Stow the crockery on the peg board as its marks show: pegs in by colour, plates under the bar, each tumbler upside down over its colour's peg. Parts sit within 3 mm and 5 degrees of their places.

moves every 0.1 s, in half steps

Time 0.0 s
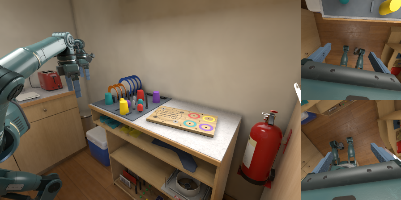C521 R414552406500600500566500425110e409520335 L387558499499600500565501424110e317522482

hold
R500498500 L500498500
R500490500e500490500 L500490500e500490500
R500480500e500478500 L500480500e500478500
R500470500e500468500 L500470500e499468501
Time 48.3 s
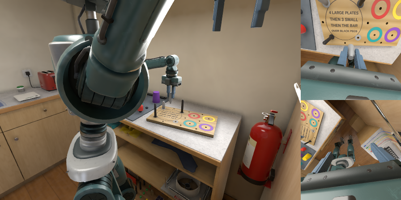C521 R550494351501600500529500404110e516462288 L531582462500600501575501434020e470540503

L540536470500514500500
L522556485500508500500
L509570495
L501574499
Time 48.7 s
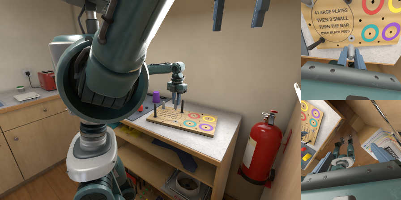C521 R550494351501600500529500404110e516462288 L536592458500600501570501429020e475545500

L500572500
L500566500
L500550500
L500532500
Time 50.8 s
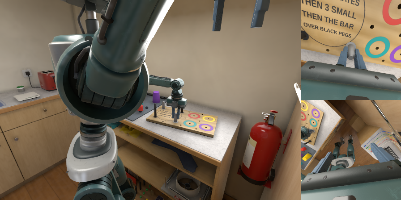C521 R550493351501600500529500404110e516462288 L537614458500600501589500454020e473555496

hold
L500504500500498500500
hold
L500500500
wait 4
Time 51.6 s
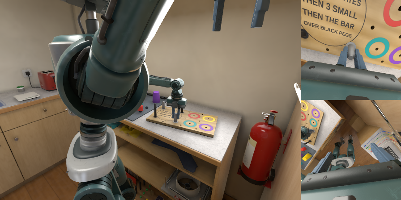C521 R550494351501600500529500404110e516462288 L537614458500600501590500457020e473555496

L500500500500500500538
hold
hold
hold
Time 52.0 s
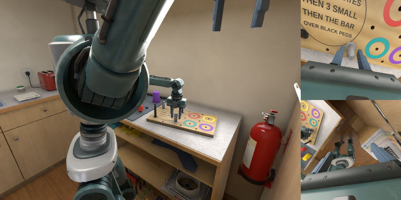C521 R550493351501600500529500404110e516462288 L537614458500600501590500457042e473555496

hold
hold
hold
hold
L500498500
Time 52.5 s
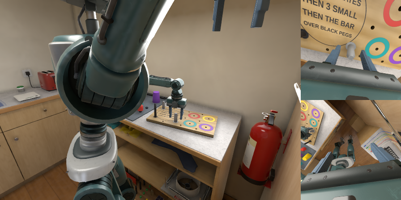C521 R550494351501600500529500404110e516462288 L537614458500600501590500457058e473555496

L500490500
L500474500
L500454500
L500436500
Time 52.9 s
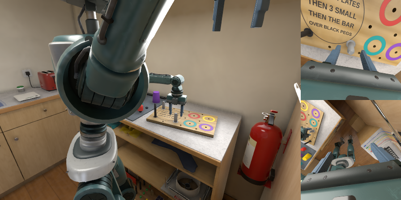C521 R550494351501600500529500404110e516462288 L537607458500600501590500457058e473554497

L500422500
L494422506
L483432514501496501500
L467452526503492500500
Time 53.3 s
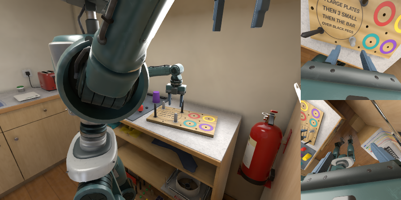C521 R550494351501600500529500404110e516462288 L535593459500600501591500458058e474548499

L450472540506488500500
L431492552508486500500
L421504562508482500500
L415510565508482500500
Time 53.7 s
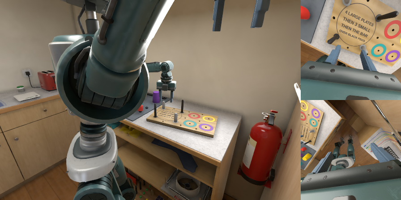C521 R550494351501600500529500404110e516462288 L520590471500600507595502469058e459543506

L414512566508482500500
L412514568510480499500
L414514569510480499500
L414512569508480500500
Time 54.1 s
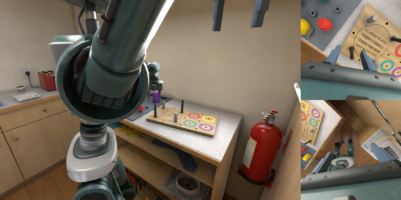C521 R550494351501600500529500404110e516462288 L501593485500599514599503483058e437531510

L414512569508482500500
L412512568508482500500
L414512566511482500500
L414512566511480500500e438422473
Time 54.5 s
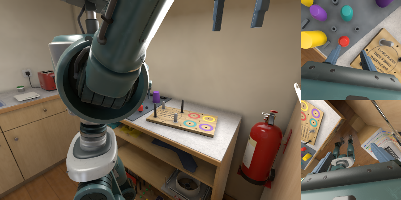C521 R550493351501600500529500404110e516462288 L483595499497598521600503497058e420512507

L412512568508480500500e447432468
L414510569508480500500e455438468
L412512568510482499500e462444467
L412512568510482499500
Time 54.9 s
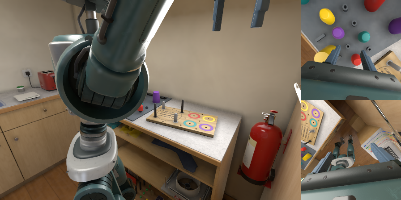C521 R550493351501600500529500404110e516462288 L467597512495597526600502510058e410498500

L412512568508482500500
L414512566508480500500
L415514565510480499500
L424514559508484500500
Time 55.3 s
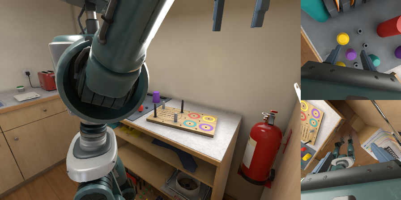C521 R550494351501600500529500404110e516462288 L446600528491594532597500525058e406491495

L438516548507488502500
L457518533506490500500
L477516517
L490510507
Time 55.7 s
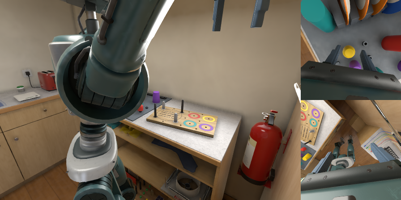C521 R550493351501600500529500404110e516462288 L439604534490594534595500530058e406491495

hold
hold
hold
L500506500
L500512500
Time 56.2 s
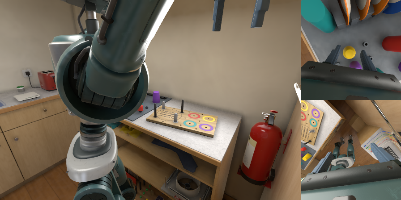C521 R550494351501600500529500404110e516462288 L438605534489593534595500530058e406492495

L500522500
L501532499
L501538499
L500538500
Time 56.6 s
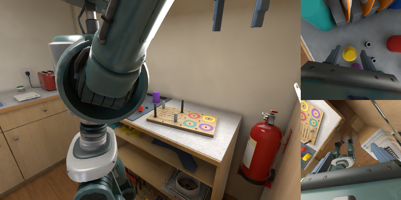C521 R550494351501600500529500404110e516462288 L438612534489594534595500530058e408496498

L500528500
L500518500
L500508500
hold
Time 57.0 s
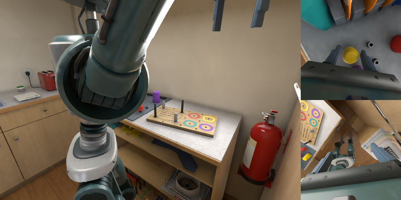C521 R550494351501600500529500404110e516462288 L438615534490593534595500530058e409499500

L500500500
hold
L500500500500498500460
L500500500500498500460
L500500500500500500460
L500500500500500500460
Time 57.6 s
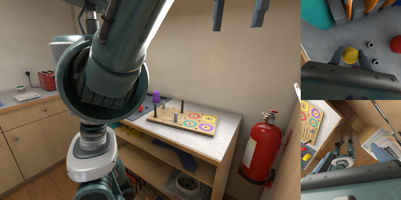C521 R550494351501600500529500404110e516462288 L438615534489593534595500531044e409499500

L500500500500500500490
L500500500500500500490
L500498500500500500490
L500490500
L500476500
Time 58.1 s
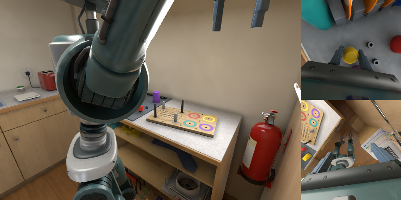C521 R550494351501600500529500404110e516462288 L438614534489594534595500531042e409499499

L500456500
L500438500
L501422499
L504418496500502500500
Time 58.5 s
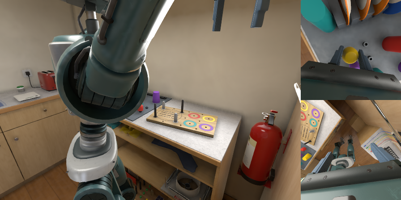C521 R550494351501600500529500404110e516462288 L438602534489593534595500531042e406490494

L520426492500508500500
L540444484500514500500
L566464473500520500500e500496497
L588482465500526500500e507518516
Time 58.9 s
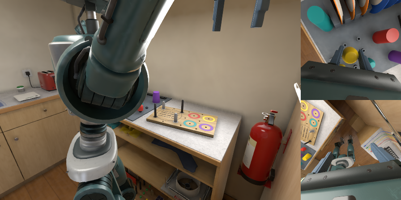C521 R550493351501600500529500404110e516462288 L446590530492593535598500522042e404484489

L603494460500530500500
L606498457500532500500
L608500454500532500500
L608498454500532500500
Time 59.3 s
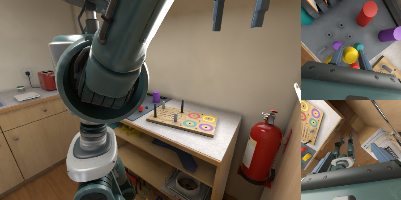C521 R550494351501600500529500404110e516462288 L468589521500593536600500500042e409492497

L610500453500534500500
L608500454501534499500
L608500454501532499500
L608498454500532500500
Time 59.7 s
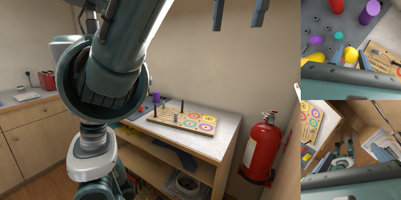C521 R550493351501600500529500404110e516462288 L491589511509593535597500475042e419508506

L610498453499534499500
L608498454499534499500
L608498454500532500500
L610498453501532499500
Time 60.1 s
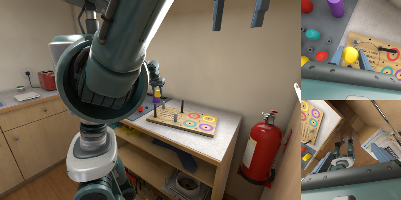C521 R550493351501600500529500404110e516462288 L514588502517593531588500453042e435531510

L608498451501534499500e596574488
L608498451500534500500e598554484
L607498453500534500500e597546476
L608500451500534500500e598540469
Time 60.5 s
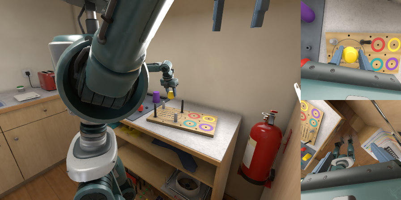C521 R550494351501600500529500404110e516462288 L538588492524593527574500433042e456544506

L607500450500532500500
L608498451500532497500
L607498453500532497500
L606498451500534497500
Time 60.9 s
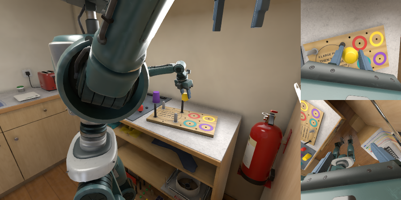C521 R550494351501600500529500404110e516462288 L561588481529593520556500417042e476549498

L606498451500534500500
L604498453500532500500
L601502455500530497500
L593508458500530497500
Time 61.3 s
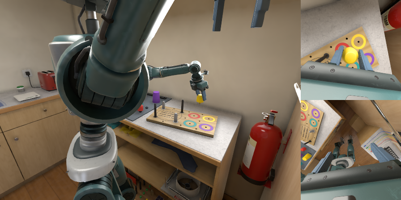C521 R550494351501600500529500404110e516462288 L583588471533593513534501406042e494548486

L576522466499524499500
L553540477499516499500
L529560489500508497500
L511572497
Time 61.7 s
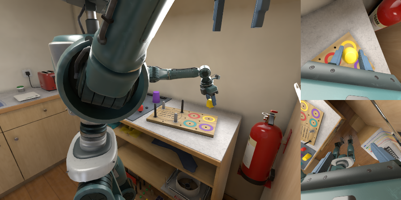C521 R550494351501600500529500404110e516462288 L594594465535593508522500402042e502548476

L501572501500500500500
L499564501e499516490
L499546501
L500528500
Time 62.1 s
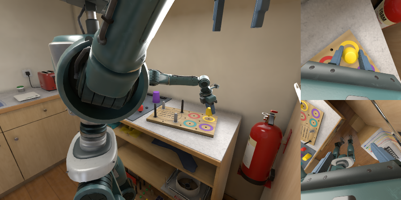C521 R550494351501600500529500404110e516462288 L595609465535593508521500402042e502552473

L500514500
hold
hold
hold
L500500503
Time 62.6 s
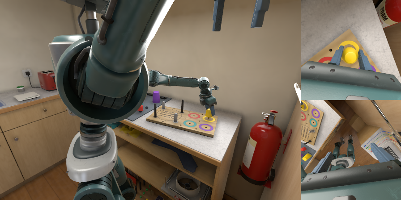C521 R550494351501600500529500404110e516462288 L595610465535593508521500402042e502553473

L501506504
L503510503500496500500
L501510501500488500500
L500508503500482500500
